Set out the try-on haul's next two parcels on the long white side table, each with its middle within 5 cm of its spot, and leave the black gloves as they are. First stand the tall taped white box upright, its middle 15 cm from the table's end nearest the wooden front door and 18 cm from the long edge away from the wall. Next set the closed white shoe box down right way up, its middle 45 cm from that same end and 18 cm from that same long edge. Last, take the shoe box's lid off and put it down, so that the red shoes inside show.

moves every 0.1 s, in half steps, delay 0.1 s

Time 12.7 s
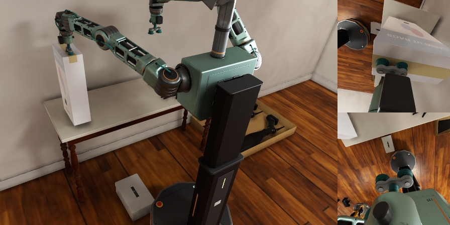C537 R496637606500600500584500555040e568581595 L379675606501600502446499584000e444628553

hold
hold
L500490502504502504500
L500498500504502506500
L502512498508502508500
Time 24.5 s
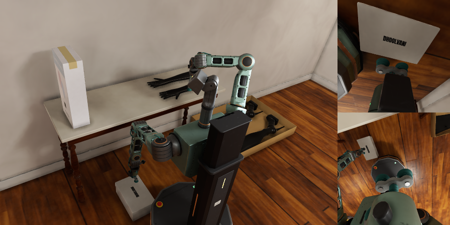C537 R560740635500600500584500555040e629678619 L473916588500600499445501583040e480786580

R500540500e500542498 L500540500e500540502
R500534500e500540494 L500534500e500532504
R500524500e500530492 L500524500e498524504
Re500516496 Le500512502
hold
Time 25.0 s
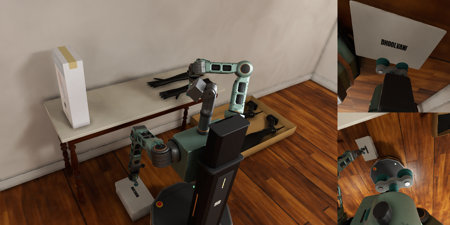C537 R560750635500600499584501555040e629688618 L473925588500600499445501583040e480795580

hold
hold
L500502500
hold
L500514500
L500532500
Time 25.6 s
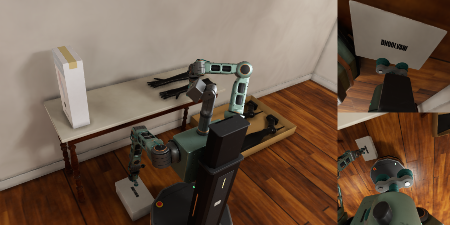C537 R560750635500600499584500555040e629689618 L473926588500600499445501583040e480796580

R500502500 L502556500
L502576500502502500500
L502586500
L502586500502500502460
L502574500
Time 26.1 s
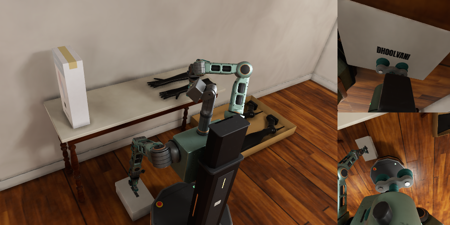C537 R560750635500600499584501555040e629689618 L473943588501600500445501584040e482812573

L502556500
L500540500
L500528500500502500500
L502516500
hold
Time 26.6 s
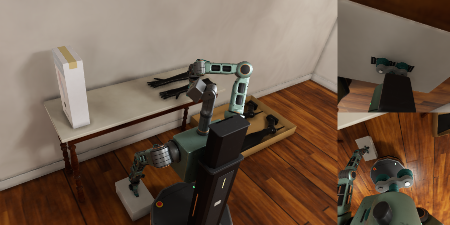C537 R561750635500600500584501555040e629689618 L473954588500600500445500583000e487830559

L502502500
L500488500
L500468500
L500448502
L500436502
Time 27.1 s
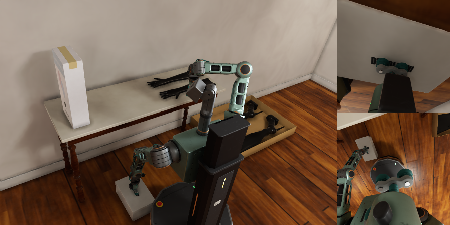C537 R560750635500600499584500555040e629689618 L473950588500600500445500584000e486825563

L500428500500500500500e483414559
L500428500
L498436500
L500450500
L500462500
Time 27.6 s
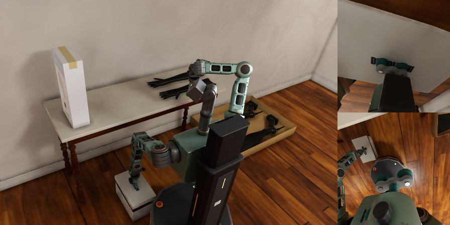C537 R560750635500600499584500555040e629689618 L473933588499600501445499584000e481805577

L500476500
L500490500
hold
hold
L500504500
L500520500
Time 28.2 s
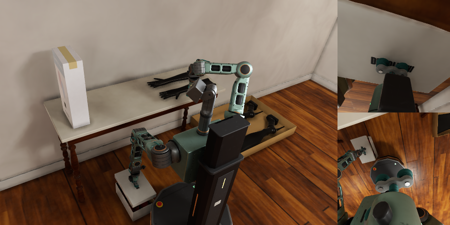C537 R560750635500600499584500555040e629689618 L473929588500600500445500584000e480799579

L500538498
L498552498
L498560498
L500552498
L502540498
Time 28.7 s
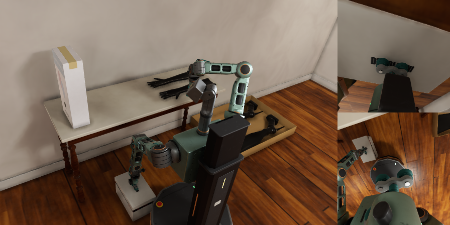C537 R560750635500600499584501555040e629689618 L473939588500600500445500584000e481810573

L500528500
L500522500
L500518500
L500516500
L500512500
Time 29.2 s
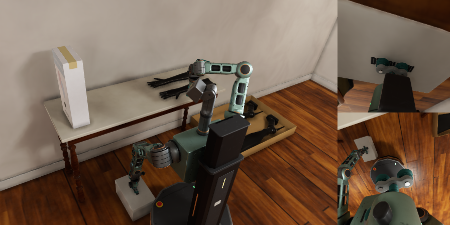C537 R560750635500600499584501555040e629689618 L473947588501600500445501584000e483819568

hold
hold
hold
L500512500
L500524500
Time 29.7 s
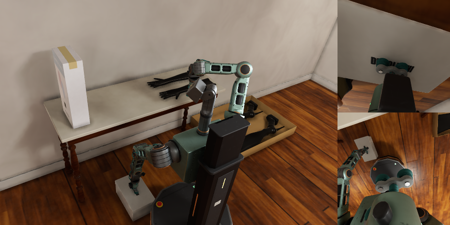C537 R560750635500600499584501555040e629689618 L473948588500600500445499584000e484821567

L500528500
L500526500
L500524500
L500522500
L500526500
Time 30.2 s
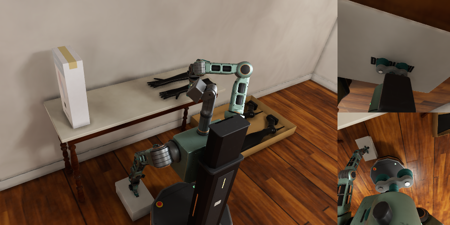C537 R561750635500600500584501555040e629689618 L473954588500600500445500583000e487830559

L500530498
L500504500500500500500
hold
hold
hold
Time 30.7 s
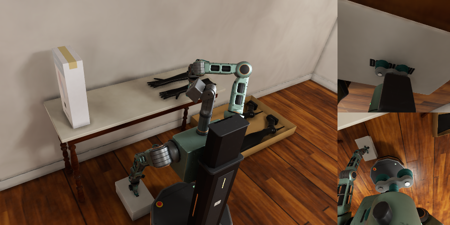C537 R560751636500600499584500555040e629689618 L473956588500600500445500584000e488831558

L500496502500500500500
hold
hold
L498490502
L498484500
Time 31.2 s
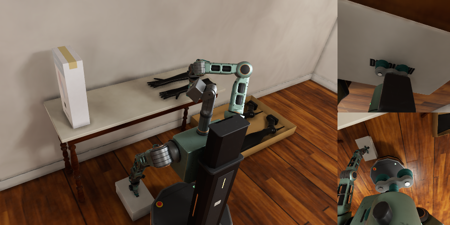C537 R560750635500600499584500555040e629689618 L473955588500600500445500584000e488832557

L498482500
L500486500
L500488500
L500486502
L500482500
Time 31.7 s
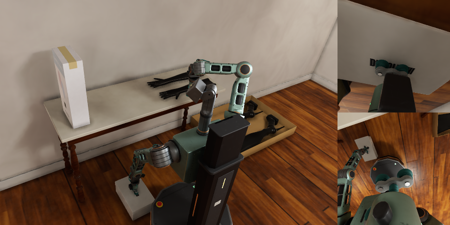C537 R560750635500600499584500555040e629689618 L473952588500600500445500584000e486827561

L500482500
L500482500
L500484502
L498482502
L500484500
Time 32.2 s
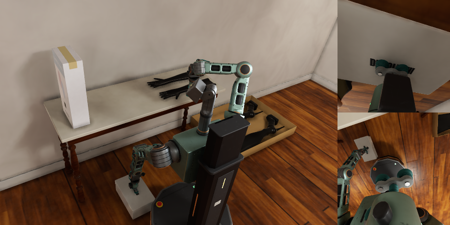C537 R560750635500600499584500555040e629689618 L473949588500600500445500584000e484822566

L500488500
hold
hold
hold
L498458502
L498422502
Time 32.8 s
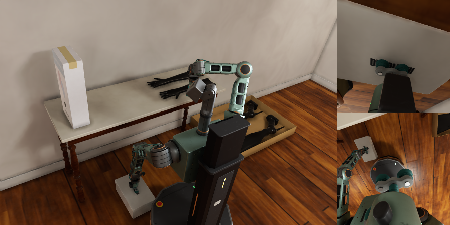C537 R560750635500600499584500555040e629689618 L473947588500600500445500584000e483820567

L498416504
L500438498498498498500
L498458500
L498472500
L500484502
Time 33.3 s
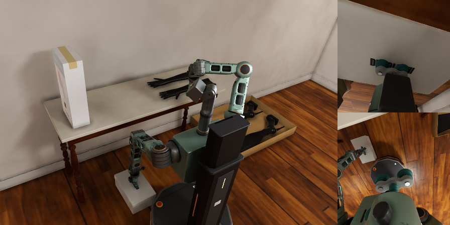C537 R560750635500600499584500555040e629689618 L473931588501600500445501583000e478802577

hold
L500496500
hold
hold
R500494500e500492502 L500490500e506490504
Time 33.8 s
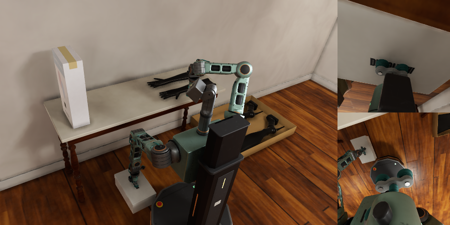C537 R560750635500600499584500555040e629689618 L473930588501600500445501583000e478800578

R500482500e500482502 L500480500e506480504
R500470498e500468502 L500466502e504468502
R502458498e500460500 L500456500e500456502
R502448500e500452494 L500444500e498444504
R500446500e498452494 L500442500e498442506
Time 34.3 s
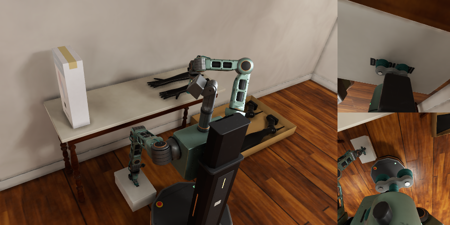C537 R560743635500600499584500555040e629683618 L473923588501600500445501583000e479794578

R500450498e498454496 L500446502e498446504
R500456500e500458500 L502454500e500454502
R500460500e500458500 L500456498e500456500
R500458500e500458500 L500454500e500454500
R500456498e500456500 L500452500e500452502
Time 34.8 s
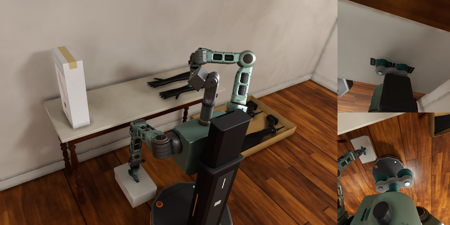C537 R560731635500600499584501555040e629671617 L473910588501600500445501583000e479782579

R500454498e500456500 L500452500e500452502
R502456500e500456500 L500454500e500454500
R502458500e500456502 L500454500e500454500
R500458500e500456502 L500454500e500454500
R500456500e500456502 L500454500e500454500
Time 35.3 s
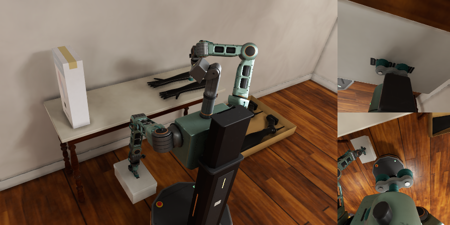C537 R560719635500600499584500555040e629659617 L473899588501600500445501583000e479770578

R500454500e500456500 L500452500e498452502
R500456498e500458500 L500452500e498452502
R500460498e500460502 L500456500e500456500
R502470500e502464508 L500466500e502468496
R502484500e502476508 L500480500e504484496
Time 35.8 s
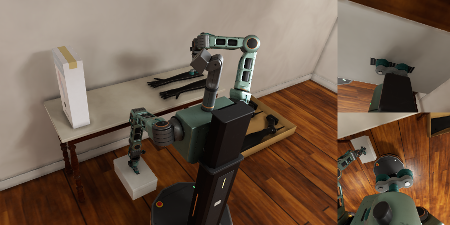C537 R560708635500600500584500555040e629648617 L473888588501600500445501583000e479759578

L500490500
hold
hold
hold
hold
R500498500 L502482498
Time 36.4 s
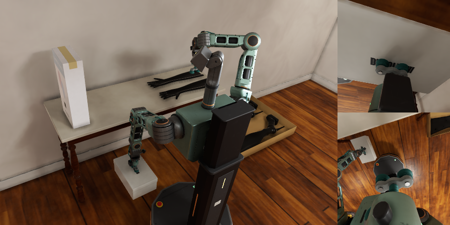C537 R560707635500600499584500555040e629645618 L473887588501600500445501583000e479757578

L504468496
L506454494
L505448490
L505438490
L507430488
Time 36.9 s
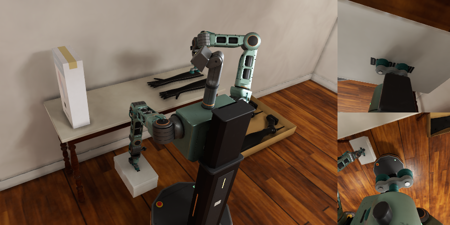C537 R560707635500600499584500555040e629645618 L474878586500600500445500583000e478749581

L509422488
L511416485
L511414485
L511414485e509420512
L509414486
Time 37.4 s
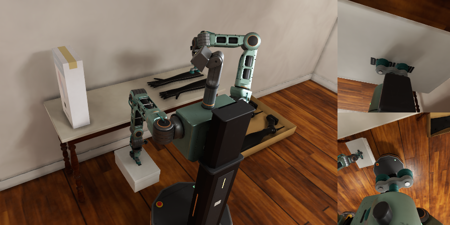C537 R560707635500600499584500555040e629645618 L477857583500600500445500583000e477729585

L509412486
L509414488
L509414488
L509414488
L509412488
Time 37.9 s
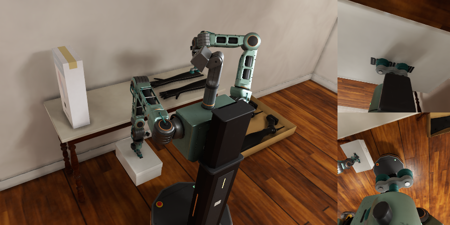C537 R560707635500600499584500555040e629645618 L479835579500600500445500584000e479707585

L507414490e519418483
L507414490e525418481
L506414492
L506412494
L506410494
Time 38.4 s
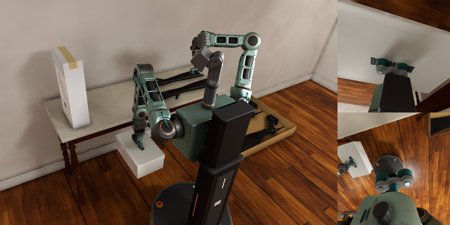C537 R560707635500600499584500555040e629645618 L481813576500600499445501584000e484685580

L506412494502500500500
L504412496
L502414496
L502414496
L502412498
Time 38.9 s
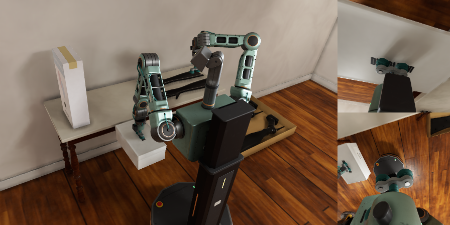C537 R560707635500600499584500555040e629645618 L482791574500600500445500584000e491663568

L500410502
L498412506
L493414512
L487418521e535460444
L478422533e528470455
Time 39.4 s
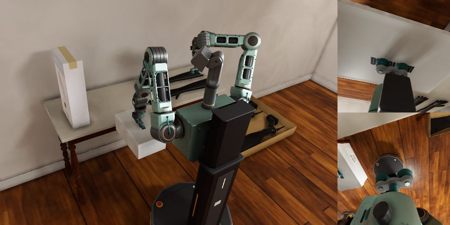C537 R560707635500600499584500555040e629645618 L481769575500600499445501584000e500646551

L472430543
L465444554
L459458562
L455474568
L456486570502502502500
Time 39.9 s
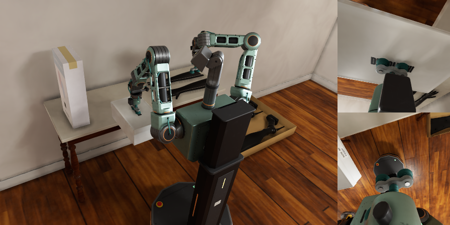C537 R560707635500600500584500555040e629645618 L473754589500600499445501584000e502642544

L456496570
L456500570
L454504572
L454508570
L456508570
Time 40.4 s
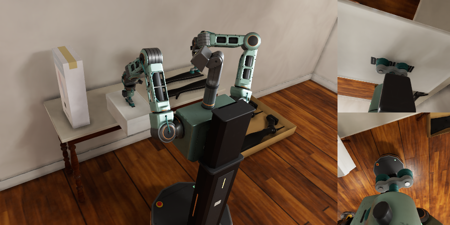C537 R560707635500600500584500555040e629645618 L461754608500600500446500584000e494650554

L456508570
L456508570
L456508570
L456506572
L456506572
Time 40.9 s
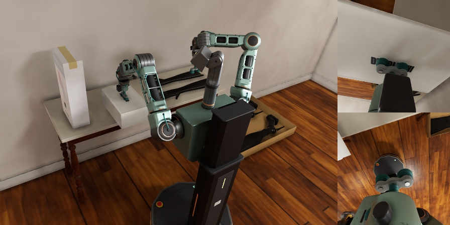C537 R560707635500600500584500555040e629645618 L450757627500600500446500584000e485663565

L456508570
L455508568
L459506562
L465504556
L470502550
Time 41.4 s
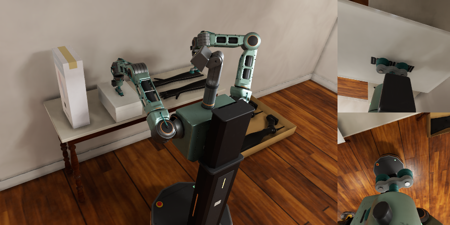C537 R560707636500600499584500555040e629645618 L439760645500600500446501584000e477682575

L474500543500500502500
L478500535
L485500527
L493498514
hold
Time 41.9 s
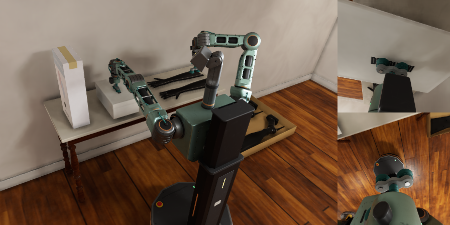C537 R560707636500600499584500555040e629645618 L434762654500600499446500584000e473703581

hold
hold
hold
hold
L502506498
L504518498
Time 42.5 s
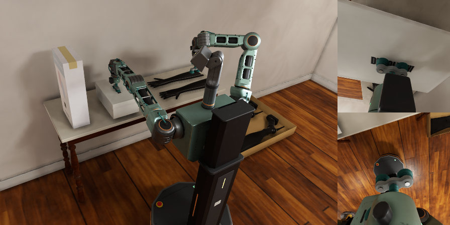C537 R560707636500600499584500555040e629645618 L434762655500600500446500584000e473705581

L504524498
L502524498
L500520498
L502516498
L502506498
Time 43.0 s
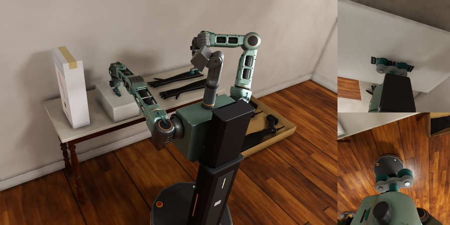C537 R560707636500600499584500555040e629645618 L434769654500600500446500584000e473706581

L502506498500500500530
hold
L500506500
hold
hold
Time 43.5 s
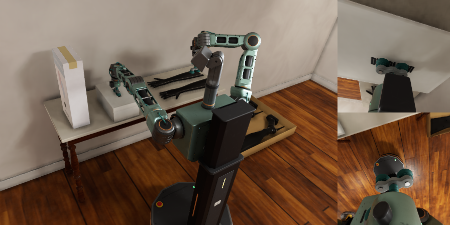C537 R560707635500600499584500555040e629645618 L434769654500600500446500584040e473707581

hold
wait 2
L506484504
L515466511
L543466518496498504500
L573478522493498510500
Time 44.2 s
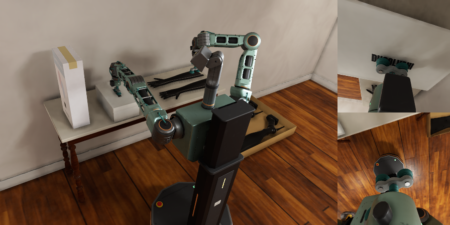C537 R560707635500600499584500555040e629645618 L435766655500600500446500584040e473706582

L596490527491500514500
L606498529489500517500
L606510527487500517500
L593522523489500517500
L563548515491500512500
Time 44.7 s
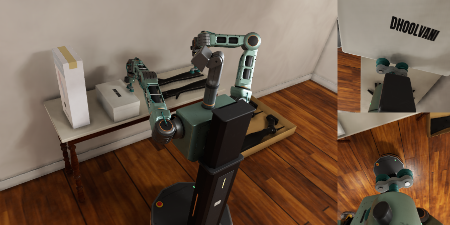C537 R561707635500600499584500555040e629645618 L459764661487599492445500584040e492701588

L526572505493500510500
L498576494494500506500
L483560487496502504500
L477532483
L477512483
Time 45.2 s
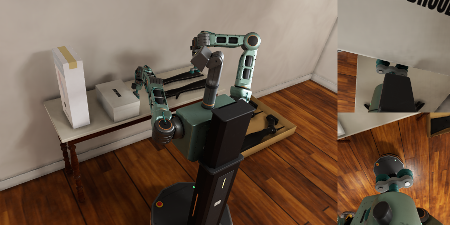C537 R560707636500600499584500555040e629645618 L465780662479597485445501584040e498712591

L483496489
L492490496
L498488500
L500486500
L500486500
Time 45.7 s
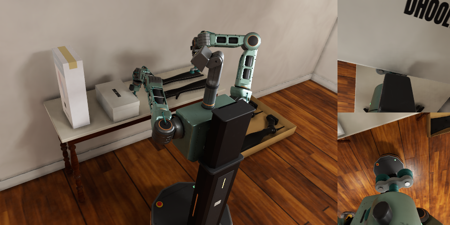C537 R560707635500600499584500555040e629645618 L462780660479597485446501584040e497709591

L500486500
L500486500
L500486498
L500486498
L500486500
